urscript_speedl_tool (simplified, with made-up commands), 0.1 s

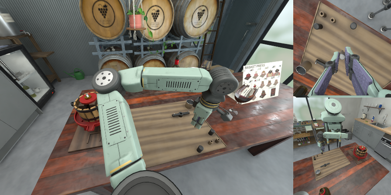R 248 400 287, 8 99 9, -75 12 -65, 14. Base. Head 0 40. Camera 554, 0 64 77, 100 0 0

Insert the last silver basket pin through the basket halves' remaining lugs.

speedl(in_tool([-0.199, 0.156, -0.088, 0.11, -0.12, 0.05]), a=5)
rq_move(242)
set_base([0.000, 0.000, 0.00])
set_head([0.00, 0.00])
